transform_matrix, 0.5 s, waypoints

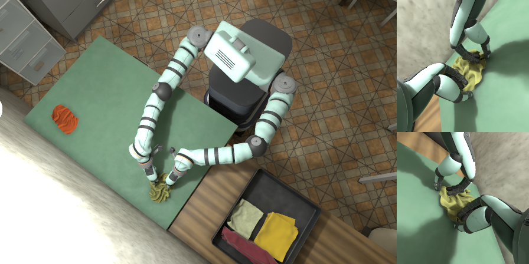R 799 -38 14, 1 2 -100, 66 75 2, 11, tips 13 28 105, 18 53 106, 4 51 105. L 768 37 13, 2 0 -100, -100 4 -2, 16, tips 13 -26 104, 18 -55 105, 3 -53 105. Base. Camera 761 195 1245, -20 -15 -97, -57 82 -1
right matrix: -0.750 0.661 0.015 0.799 0.661 0.750 0.019 -0.038 0.002 0.024 -1.000 0.014; gripper: 0.011; thumb: 0.013 0.028 0.105; index: 0.018 0.053 0.106; middle: 0.004 0.051 0.105
left matrix: -0.038 -0.999 0.017 0.768 -0.999 0.038 -0.004 0.037 0.003 -0.017 -1.000 0.013; gripper: 0.016; thumb: 0.013 -0.026 0.104; index: 0.018 -0.055 0.105; middle: 0.003 -0.053 0.105
base: 0.000 0.000 0.000

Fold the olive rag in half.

right matrix: -0.750 0.661 0.011 0.804 0.661 0.750 0.013 -0.035 0.000 0.017 -1.000 0.010; gripper: 0.000; thumb: 0.013 0.039 0.105; index: 0.018 0.051 0.105; middle: 0.004 0.041 0.105
left matrix: -0.038 -0.999 0.014 0.773 -0.999 0.038 -0.003 0.037 0.002 -0.014 -1.000 0.011; gripper: 0.002; thumb: 0.013 -0.033 0.104; index: 0.018 -0.050 0.105; middle: 0.003 -0.045 0.105
